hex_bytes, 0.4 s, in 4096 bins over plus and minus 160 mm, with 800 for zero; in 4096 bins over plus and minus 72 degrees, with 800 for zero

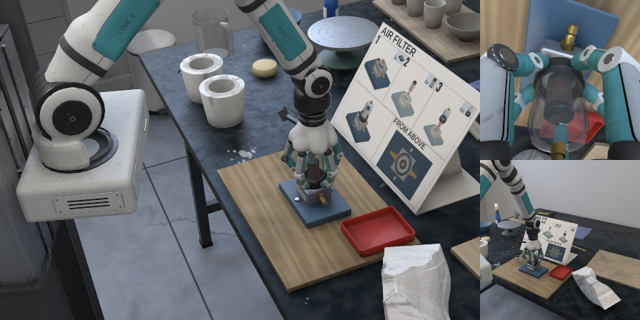R 90 935 1186, 0 100 0, 95 0 -30, 51, tips 0 -34 146, 31 -10 146, 19 26 146, -19 28 146, -33 -10 146. Camera 1825, -5 59 80, 100 8 0

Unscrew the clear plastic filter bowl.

8027FC7FC80280340AC678008008007F88037F4800800800800800800800800800
